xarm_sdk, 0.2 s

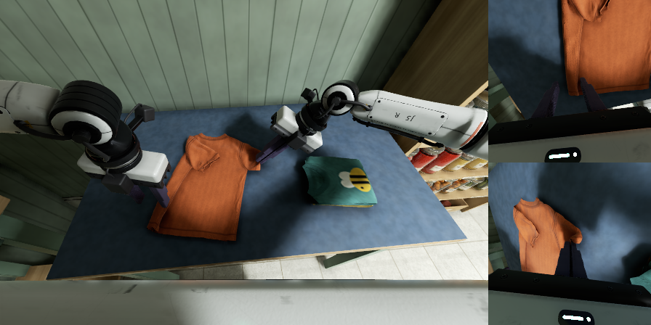R 480 -51 31, 4 55 -83, -17 -82 -55, 2. L 331 217 66, 1 10 -100, -12 -99 -10, 50. Base. Head 0 54. Camera 143 0 479, 58 0 -81, 0 -100 0
right.set_servo_cartesian([479.8, -51.2, 31.3, -146.5, 3.6, -9.2])
right.set_gripper_position(15)
left.set_servo_cartesian([331.4, 216.9, 66.2, -174.4, 0.2, -7.0])
left.set_gripper_position(330)
base.move(0.0, 0.0, 0.0)
head.move(-0.1, 54.4)

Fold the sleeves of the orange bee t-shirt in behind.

right.set_servo_cartesian([479.8, -51.4, 31.2, -146.4, 3.6, -9.2])
right.set_gripper_position(1)
left.set_servo_cartesian([331.4, 213.8, 55.2, -173.7, 0.2, -6.7])
left.set_gripper_position(350)
base.move(-0.1, 0.0, 0.0)
